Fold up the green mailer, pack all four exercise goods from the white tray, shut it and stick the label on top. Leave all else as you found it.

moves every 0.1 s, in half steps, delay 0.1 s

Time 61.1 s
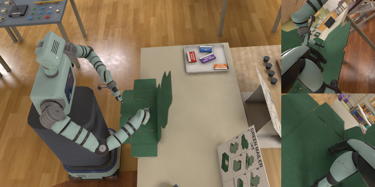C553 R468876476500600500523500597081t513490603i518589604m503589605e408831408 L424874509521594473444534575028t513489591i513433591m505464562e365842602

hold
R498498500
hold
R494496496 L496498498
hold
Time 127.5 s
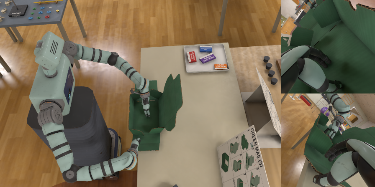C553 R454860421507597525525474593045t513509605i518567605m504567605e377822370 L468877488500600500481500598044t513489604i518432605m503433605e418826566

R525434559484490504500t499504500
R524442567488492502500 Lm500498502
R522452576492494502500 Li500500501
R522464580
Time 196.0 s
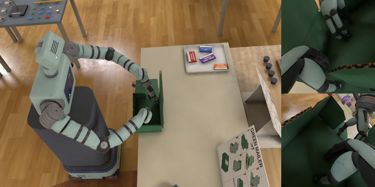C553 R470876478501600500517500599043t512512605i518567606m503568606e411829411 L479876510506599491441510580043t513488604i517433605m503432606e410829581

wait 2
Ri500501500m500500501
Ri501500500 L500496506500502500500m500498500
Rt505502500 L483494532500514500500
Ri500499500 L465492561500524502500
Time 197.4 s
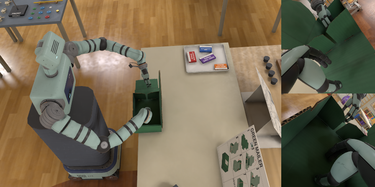C553 R470876479501600500517499599045t513511604i518569605m504567605e411829411 L469871545507598483464518591043t513488604i517433605m503433605e394824604

Ri499496500 L427482556478506493500
Rt505503500 L433482552478504495500
L459488531486504496500
hold
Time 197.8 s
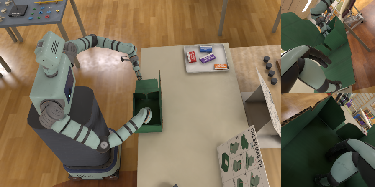C553 R470876479501600501517499599044t513511604i518568605m503567605e411829411 L454867558512594467468535588043t513488604i517433605m503433605e376824614

Ri500496500
Ri500495500
Rt505504500
hold
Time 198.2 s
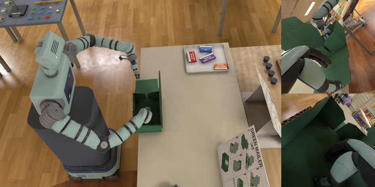C553 R470876479501600501517499599044t513511604i518568605m503567605e411829411 L452867559512593465470537588043t513488604i517433605m503433605e374825614

Rm500502501
L498498498
Ri500494499
Rt505504501
hold
Rt505504501
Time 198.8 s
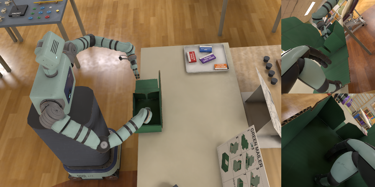C553 R470876479501600500517500599042t513511604i518564605m503567605e411829411 L452867559512593465470537588043t513488604i517433605m503433605e374824614

Ri500503500 L500512496498498500500
Ri500504501 L496540494494496498500
Ri500504501 L496552490492496496500
L498544482492498496500
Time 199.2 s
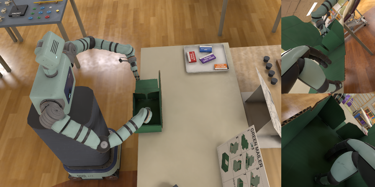C553 R470876479501600500517500599042t513512605i518566605m504568605e411829411 L452873558513591462469540586043t513488604i517433605m503433605e373828612

Ri500502500 L503526472494498496500
L507506464
Rt504503500 L507484466504500502500
Ri500502500 L508462480508502504500
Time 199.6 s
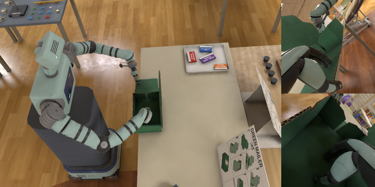C553 R470876479501600500517500599043t513512605i518566605m504568605e411829411 L452877552515590459468544584044t513489604i517433605m503433605e372834608

Rm500500501 L514444482512506504500t500498501
L523428473520512506500t500496501
Ri500502500 L529420463526516507500
Rt504503499 L531418453526518507500t499496500
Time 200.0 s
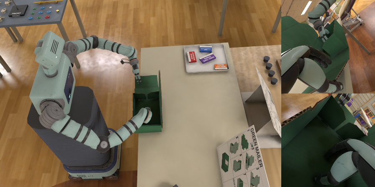C553 R470876479501600500517500599043t513512605i518567605m504567605e411829411 L456865547510595470473532591045t513491605i517433605m503433605e380826611

L529422443522516507500t499496500
Ri500502501 L526430433518510506500t499496500
L524440425512506504500
L522452417506504502500
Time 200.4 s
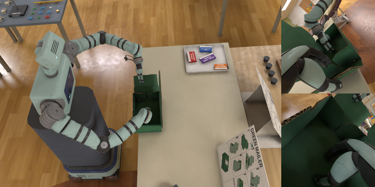C553 R470876479501600501517499599043t513511604i518567605m504568605e411829411 L462849535503599485481516597043t513488605i517433605m503433605e398814607

L520464416502504500500
Rt502502501 L520474418500506498500
L517484438t499498499
L507492470498502500500t499499499
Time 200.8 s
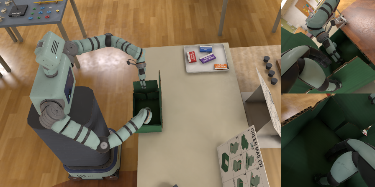C553 R470876479501600501517499599043t514512604i518567606m503568605e411829411 L466842517502599487485513598042t513488605i517433605m503433605e411811596

Ri500501500
Rt501501501 L500498500
Rm500499501
Rt501501500 Lt500499500
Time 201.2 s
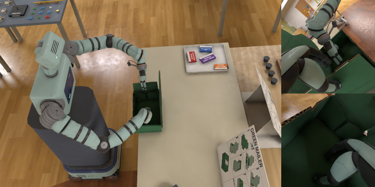C553 R470876479500600500517499599042t514512605i518567606m503568605e411829411 L467842515502599486485514598043t512488604i517433605m503433605e413811594

hold
hold
Rt500501500 L496484514
Rt500500501 L487458544
L486456572
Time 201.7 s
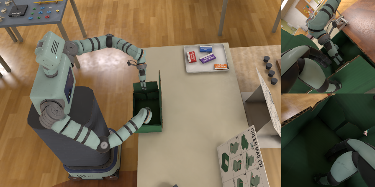C553 R470876479501600501517499599043t514512604i518567605m503567605e411829411 L466840516502599486485514598043t512488604i517433605m503433605e412810595

Rt499500500 L494480592498502500500t501500500
L502500600
L504508602498500500500
Rt499500500 L504516600496500500500t500501500
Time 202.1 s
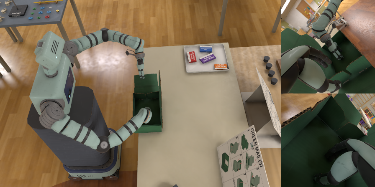C553 R470876479501600500517500598043t514512605i518567605m503567605e411829411 L465835535503599485486516598042t513488604i517433605m503433605e404806606

L504526598494502500500
L506542588492502500500
L508562576490504500500
L507580554490504498500
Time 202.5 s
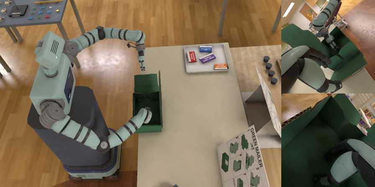C553 R470876479501600501517499598043t513512604i518567605m503567605e411829411 L466842557503598479486521597043t513488604i517433605m503433605e396808611

Rt499500500 L509592524490502498500
Ri501502499m501501500 L508584490490502498500
Rt498500500 L507564460494502498500
L505538440496502500500
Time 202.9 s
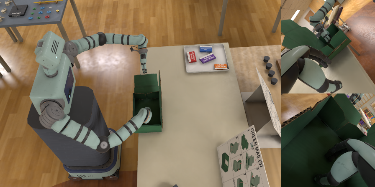C553 R470876479501600501517499598043t513511604i518567605m503567605e411829411 L467860563503595470489530595043t513488604i517433605m503433605e395819607

Ri500501500 L502514432498502500500
Rt498500501 L502500428
Ri500500501m501501502 L500494428498500498500
Rt497500501 L500490432496500498500
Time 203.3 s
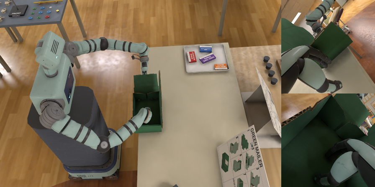C553 R470877479500600500518500598044t513512604i518568605m503567605e411829411 L468865549503595468491532594043t513488604i517433605m503433605e398824601

L500486432496500500500
Rt497499500i499500500 L502480434494500500500
Ri499500500m500501501 L503472440490500498500
L501464444488500498500m500499501
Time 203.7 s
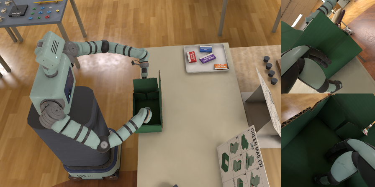C553 R470876479500600500518500598043t513512605i518568605m504567605e411829411 L468862534503594465491535593043t513488604i517433605m503433605e400826597

Ri500499500 L499462446486500498500
L501472442488500500500
Rt497499500 L500486434490500500500
Rm501502501 L503504440498504500500i501495500m500496500
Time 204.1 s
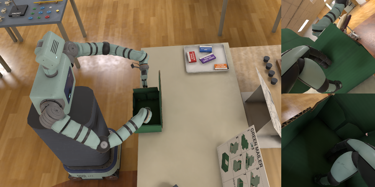C553 R470876479500600500518500598043t513511605i518567605m503566605e411829411 L468855522504590456491544589039t513488604i517438605m503436605e402828593

Rt497500500i500500501 L509524458510510500500i501492500
Rm501503501 L509526476512510500500i501493500m500496500
Li500497501
Li500501501
